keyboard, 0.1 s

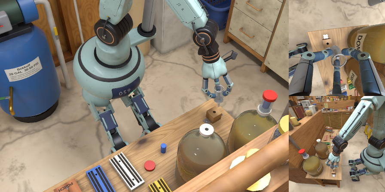R 263 921 827, 28 94 -19, -7 -17 -98, 29, tips 0 -21 145, 20 11 145, -20 11 145. Base. Camera 1094, -1 75 66, 100 1 0

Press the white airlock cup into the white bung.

> a3 r24 s10 k1 e2 l1 x15
